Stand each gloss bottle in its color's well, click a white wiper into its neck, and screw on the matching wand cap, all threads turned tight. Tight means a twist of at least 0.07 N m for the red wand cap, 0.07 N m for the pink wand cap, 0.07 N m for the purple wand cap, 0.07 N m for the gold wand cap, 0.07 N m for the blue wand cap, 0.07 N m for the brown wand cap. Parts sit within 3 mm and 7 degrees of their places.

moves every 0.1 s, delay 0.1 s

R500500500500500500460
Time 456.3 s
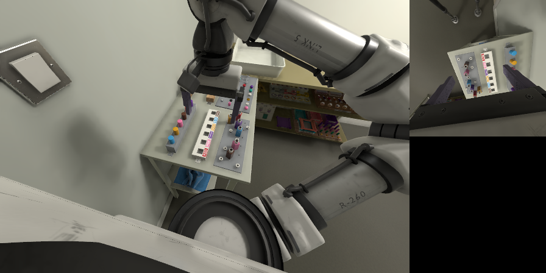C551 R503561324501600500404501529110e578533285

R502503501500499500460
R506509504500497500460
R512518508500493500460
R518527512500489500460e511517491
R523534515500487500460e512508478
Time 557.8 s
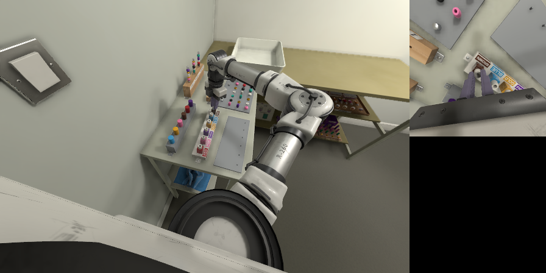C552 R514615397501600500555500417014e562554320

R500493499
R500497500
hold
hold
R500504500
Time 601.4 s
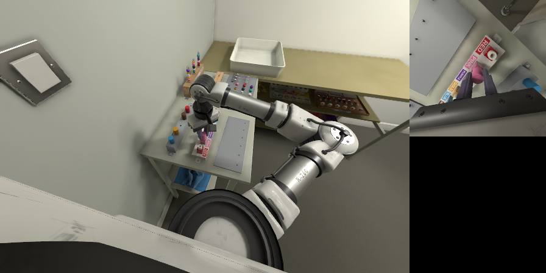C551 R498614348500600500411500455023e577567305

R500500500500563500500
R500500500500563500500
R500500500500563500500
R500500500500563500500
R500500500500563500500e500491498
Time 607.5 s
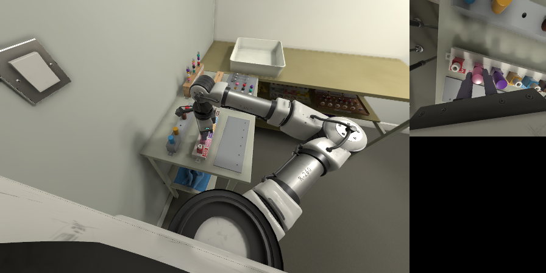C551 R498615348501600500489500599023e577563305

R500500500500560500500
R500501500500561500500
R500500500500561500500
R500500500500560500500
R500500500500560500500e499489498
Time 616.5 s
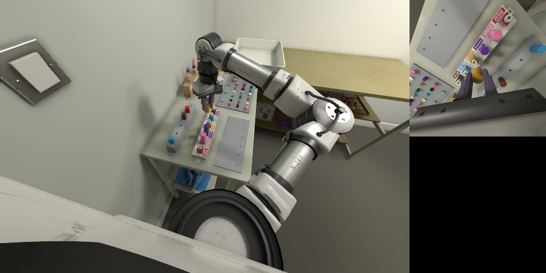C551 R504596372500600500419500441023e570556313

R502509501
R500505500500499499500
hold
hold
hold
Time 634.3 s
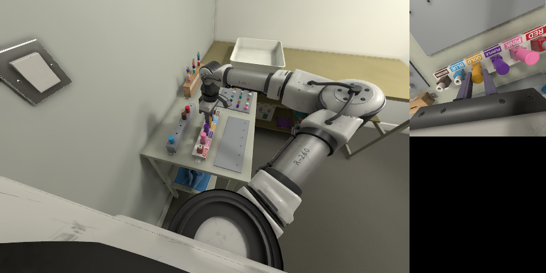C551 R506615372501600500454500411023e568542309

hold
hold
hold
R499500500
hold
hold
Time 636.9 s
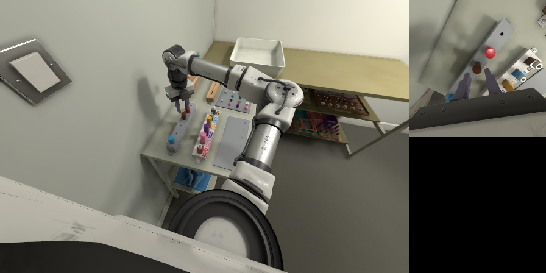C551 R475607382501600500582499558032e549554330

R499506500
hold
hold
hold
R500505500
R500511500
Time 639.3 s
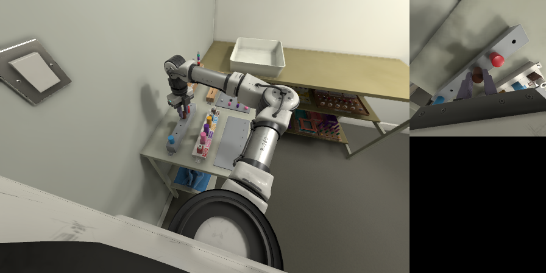C551 R475613382501600500566499575023e549558331

R501467501500449500500
R505464502500446500500
R514468506500445500500
R524476510500445500500e510492492
R532487513500445500500e513491490
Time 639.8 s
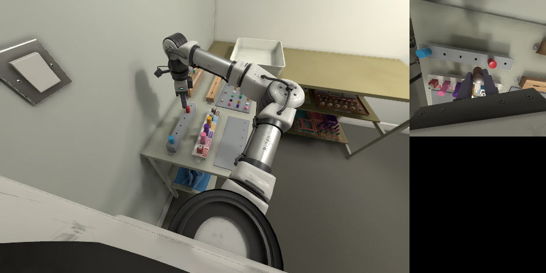C551 R479597384501600501481499598023e549553330

R537495515500444500500e515498490
R539499516500444500500e515505491
R539499516500444500500e513497490
R538499516500445500500e511493490
R536499515500445500500e510499492
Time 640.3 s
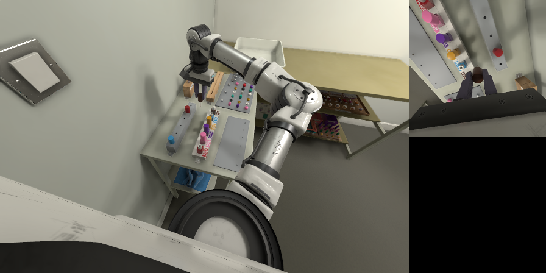C552 R498594391500600500407500538023e556552325

R533500514500446500500e508508496
R529502512501450499500e507509497
R521507508501462499500e505508498
R513511505500476499500
R506511503500488500500
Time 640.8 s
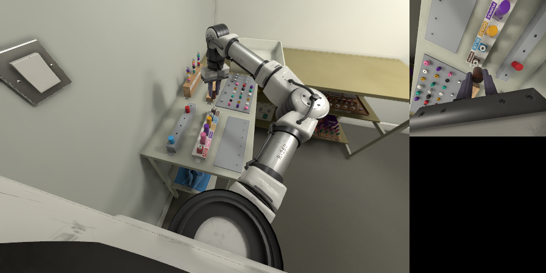C551 R513596396501600500409501459023e560554322

R502508501
R500505500
hold
hold
hold
R500503499
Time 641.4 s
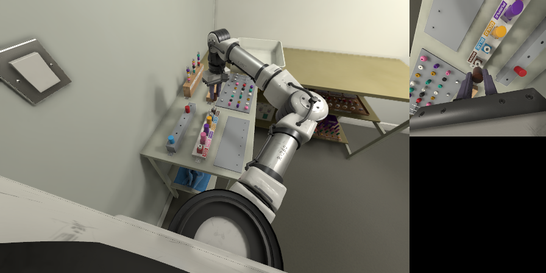C551 R514599397501600500412501453023e561556322

R500507500
R500512500
R500515500
R500518500
R500519500
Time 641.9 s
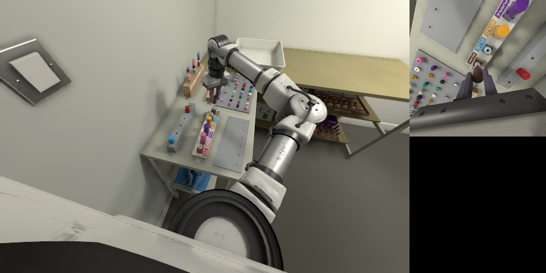C551 R514604397501600500412501453023e561558322

R500518500
R500516500
R500514500
R500511500
R500506500
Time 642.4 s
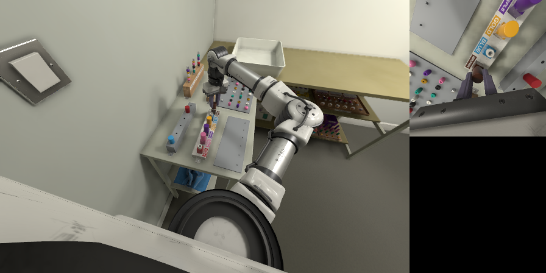C551 R514613397501600500412501453023e562563322

hold
hold
R500504500500516500500
R500504500500533500500
R500504500499549500500
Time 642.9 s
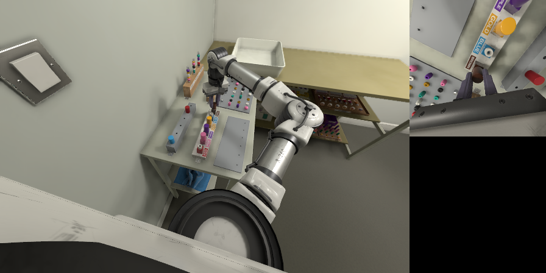C551 R514613397501600501406501466023e562563322

R500504500499558500500
R500504500500562500500
R500504500500563500500
R500504500500563500500
R500503500500563500500e501501499
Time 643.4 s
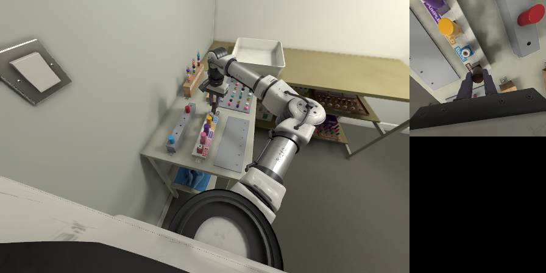C551 R514613397501600500422501563023e562561322

R500503500500564501500
R500503500500564501500
R500503500500563500500
R500503500500563500500
R500503500500564500500
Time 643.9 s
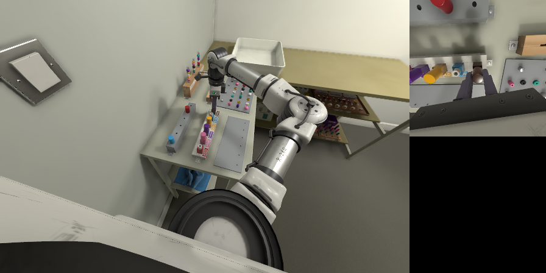C551 R514613397501600501522499598023e562560321

R500503500500564500500
R500503500500563500500
R500503500500563500500
R500502500500563500500
R500502500500564500500e500498500
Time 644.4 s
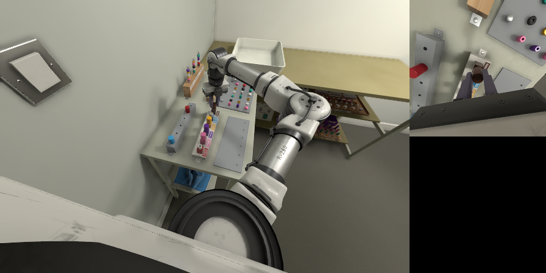C551 R514613397501600500597499523023e562557321

R500502500500564500500
R500502500500563500500
R500502500500563500500
R500502500500564500500
R500502500500564500500
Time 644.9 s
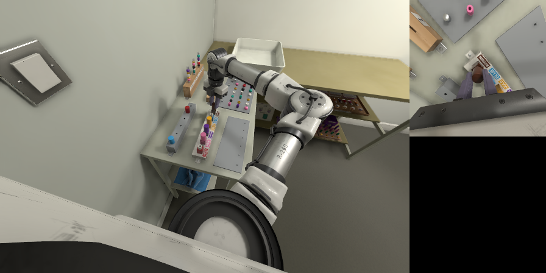C551 R514614397501600500564500423023e562555321

R500502500500563500500
R500502500500563500500
R500501500500562500500
R500501500500555500500
R500501500499544500510e498496500
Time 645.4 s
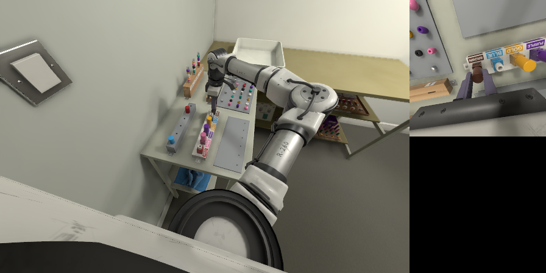C551 R514614397501600500460501408023e561550320

R500501500499526500507
R500501500500510500500
hold
hold
hold
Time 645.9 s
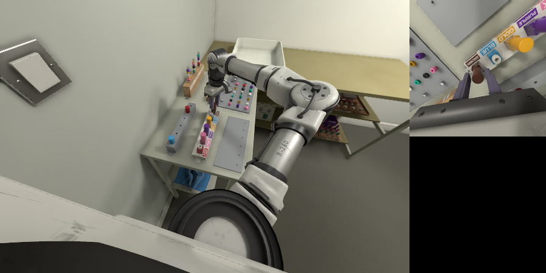C551 R514614397501600500433500426030e561548320

hold
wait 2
R500500500500484500500
R500500500500466500500
R500500500500451500500
R500501500500443500500
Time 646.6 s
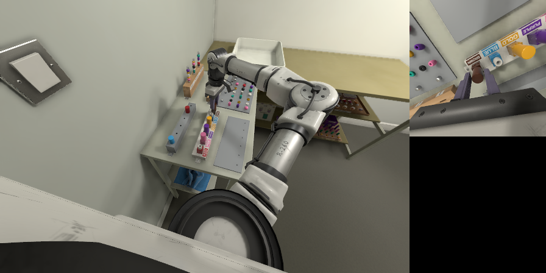C551 R514614397501600500452500412030e561549320

R499500500500439500500
R500500500500437500500
R500500500500437500500
R500500500500437500500
R500500500501437500500
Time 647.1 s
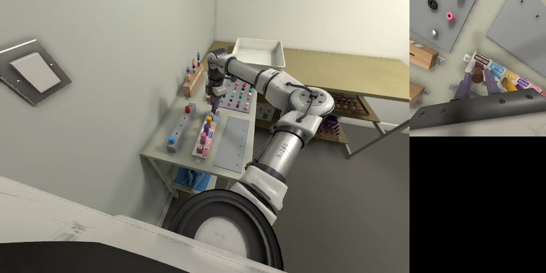C551 R514614397501600500553499415030e562553321

R500501500501437500500
R500501500500438500500
R500500500500438500500
R500500500500437500500
R500500500500437500500
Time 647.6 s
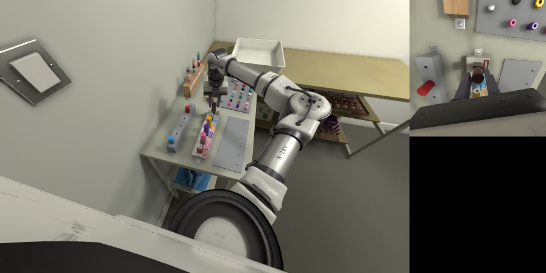C551 R514614397501600500599499510030e562557321

R499500500500437500500
R500500500500437500500
R500500500500438500500
R500500500500438500500
R500500500500437500500
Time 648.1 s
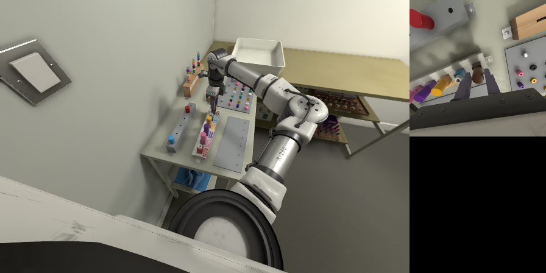C551 R514614397501600500534500594030e562559321

R500500500500437500500
R500500500500437500500
R500500500500437500500
R500500500500437500500
R500500500500438500500
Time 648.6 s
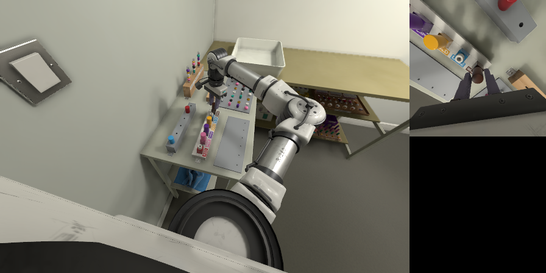C551 R514614397501600500430500572030e562561321

R500500500500438500500
R500500500500439500500
R500500500500446500500
R500500500500456500487
R500500500500474500500
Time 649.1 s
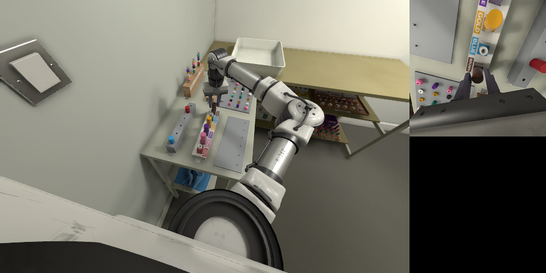C551 R514614397501600500403501474030e562563322

hold
hold
hold
R500500500500500500500
R500500500500502500500
R500501500500516500500
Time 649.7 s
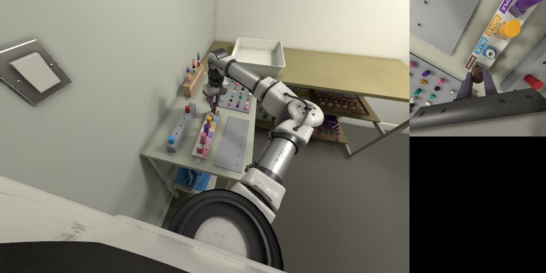C551 R514614397501600500412501453023e562563322

R500501500500533500500e501502499
R500501500500548500500
R500501500500557500500
R500501500500561500500
R500501500500562500500
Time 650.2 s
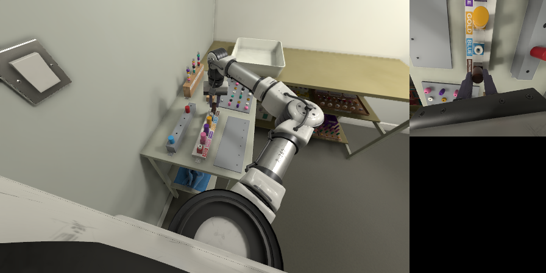C551 R514614397501600500401501513023e563562321

R500501500499563500500
R500501500499563500500e499500501
R500501500500563500500
R500501500500563500500
R500501500500563500500
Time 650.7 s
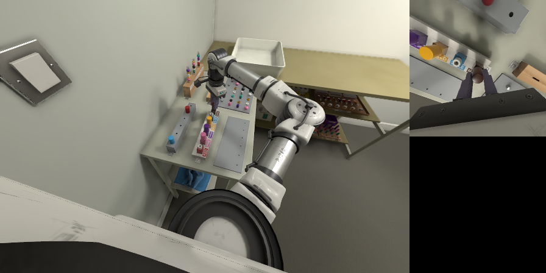C551 R514614397501600500468500595023e562561321

R500501500500563500500
R500501500500563500500
R500501500500562500500
R500501500500562500500
R500501500500563500500e501498498
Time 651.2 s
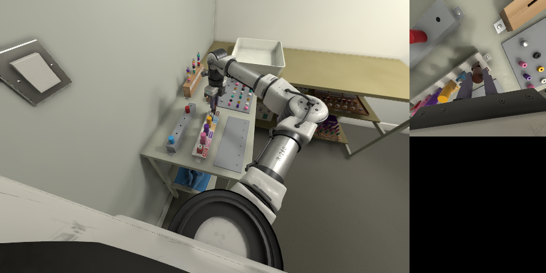C551 R514614397501600500571499571023e562559321

R500501500500563500500
R500501500500563500500
R500501500500563500500
R500501500500563500500
R501501500500563500500
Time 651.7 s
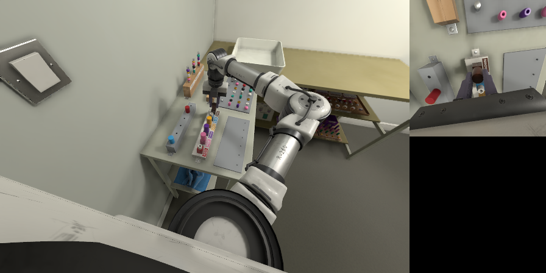C551 R514614397501600500594499467023e562556321

R501502500500562500500
R500502500500562500500e500496499
R500502500500563500500
R500502500500563500500
R500502500500561500500
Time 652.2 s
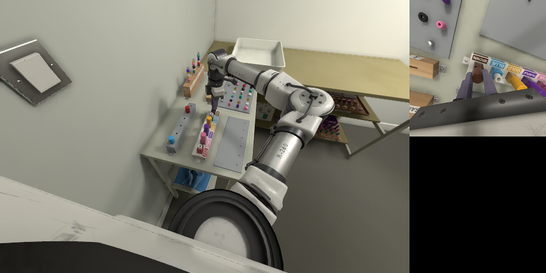C551 R514614397501600500512500401023e562553321

R500502500500554500500
R500502500500544500510
R501502500500526500507
hold
hold
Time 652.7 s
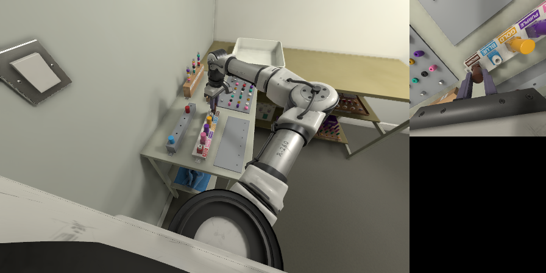C551 R514614397501600500434501425023e561549320

hold
hold
R499499500
hold
hold
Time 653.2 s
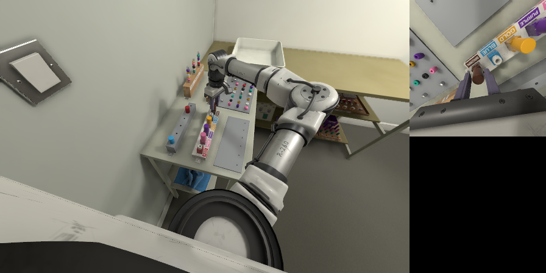C551 R514615396501600500434501425030e561549320

hold
R500500500500485500500
R500500500500468500500
R500500500500453500500
R500500500500445500500
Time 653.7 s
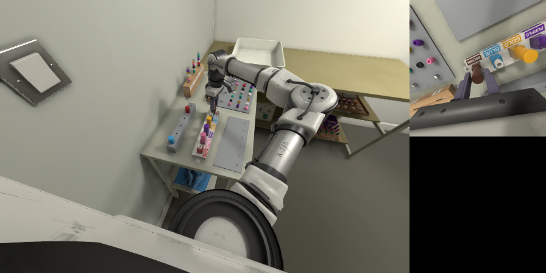C551 R514615396501600500458500409030e561550320

R500500500500441499500
R500500500500440499500e501511502
R499500500500440500500
R500500501500440500500
R500500500500440500500
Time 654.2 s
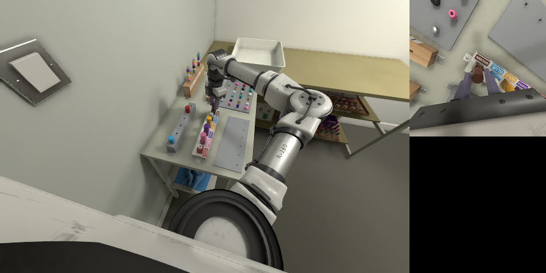C551 R514614397501600500558499418030e562555321

R500500500500440500500
R500500500500440500500
R500500500500440500500
R500500500500439500500
R500500500500439500500
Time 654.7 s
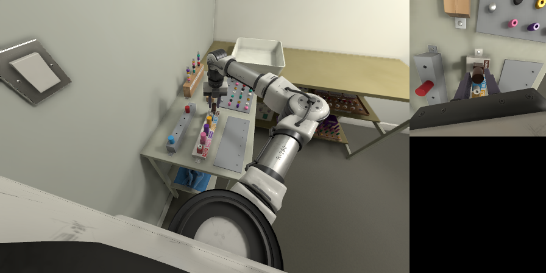C551 R514614397501600500599499511030e562557321

R500500500500440500500
R500500500500440500500
R500500500500440500500
R500501500500441500500
R500501500500448500500
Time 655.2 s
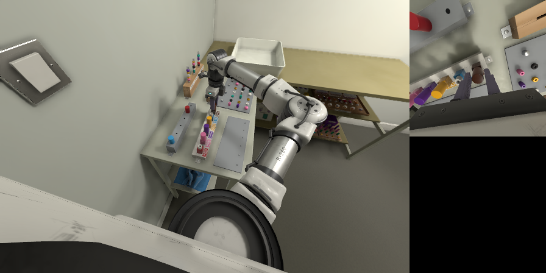C551 R514614397501600500537499593030e562560321

R500500500500458500487
R500499500500476500500
R500500500500491500500
R500500500
hold
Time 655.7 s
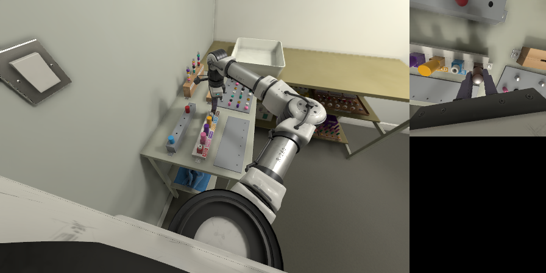C551 R514614397501600501488500599023e563561321

hold
R500500500500502500500
R500500500500515500500
R500500500500531500500
R500500500500546500500
R500500500500555500500
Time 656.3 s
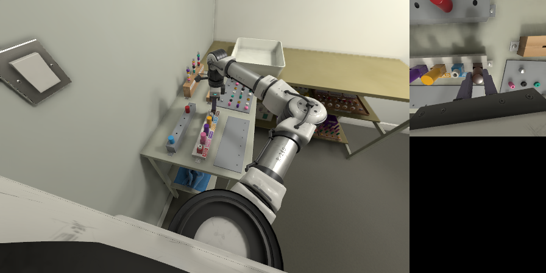C551 R514614397501600500518499598023e562560321

R500500500500559500500e500500500
R500501500500560500500
R500501500500560500500
R500500500500560500500
R500500500500561500500
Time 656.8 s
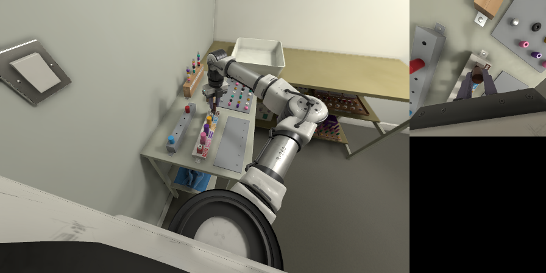C551 R514615397501600500594499534023e562559321

R500500500500561500500
R500500500500560500500
R500500500500560500500
R500500500500560500500
R500500500500560500500
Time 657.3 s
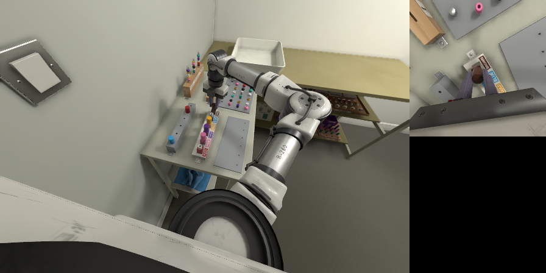C551 R514615397501600500574499433023e562556321

R500500500500560500500e499496500
R500500500500561500500
R500500500500561500500
R500500500500561500500
R500500500500554500500
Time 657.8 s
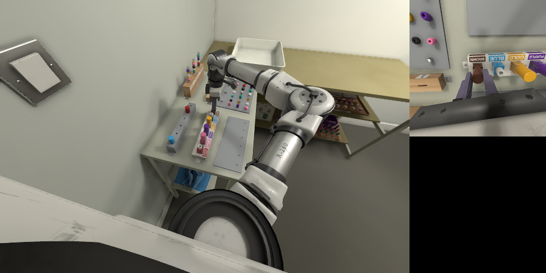C551 R514615397501600500479500402024e561553321

R500501500500543500500
R500501500500527500500
hold
hold
hold
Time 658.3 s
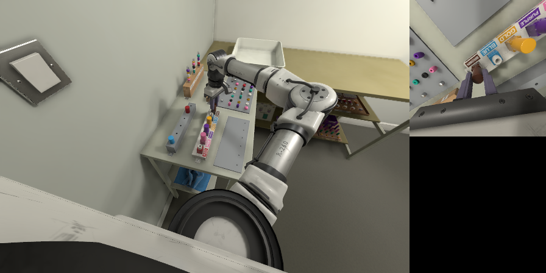C551 R514615397501600500434501425023e561550320

R500500500500501500510
R500500500500501500509
hold
hold
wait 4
R500498500500493500500
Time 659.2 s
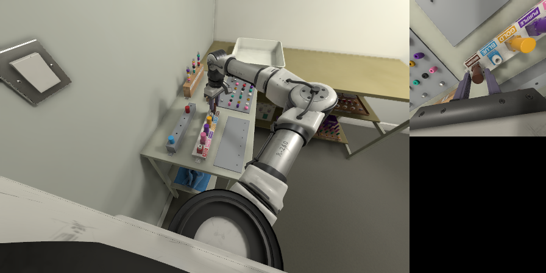C551 R514615397501600500434501425032e561550320

R500495500500484500500
R500491500500471500500
R498488500500459500500
R492487499500452500500
R484488498500449500500
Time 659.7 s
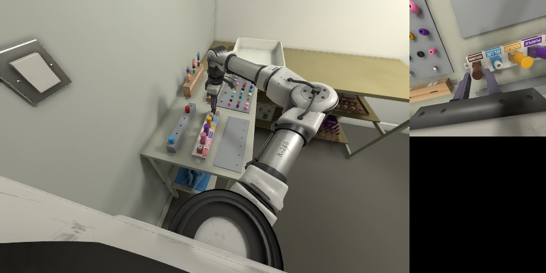C551 R513611397501600500475501403032e561550320

R477491498500448500500
R474493498500448500500e490507510
R472495497500448500500
R471496497500448500500
R470496497500448500500
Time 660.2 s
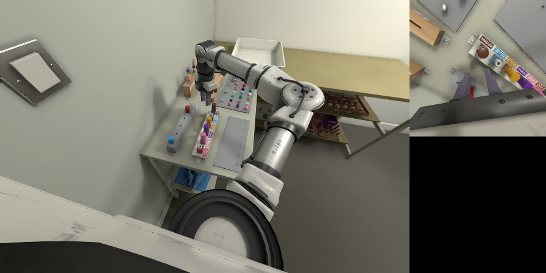C551 R501607396501600500562500421032e557552324

R471496497500448500500
R473497497500448500500
R474498497500449500500
R476499498500449500500
R479500498500449500500
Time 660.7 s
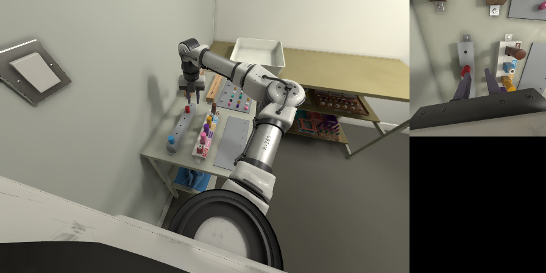C551 R486605395501600500600499502032e549553330

R482502498500450500500
R486504499500454500500
R491507499500465501500
R496508499500477501500
R499507500500489500500
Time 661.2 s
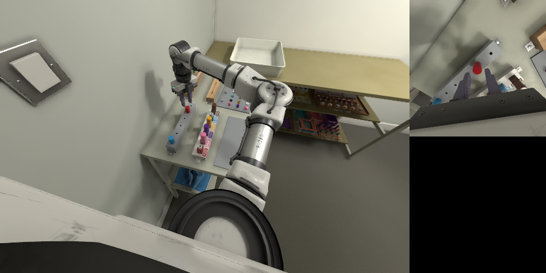C551 R479607394501600500571499571032e545556333

R500505500
hold
hold
hold
R500505501
R500511501
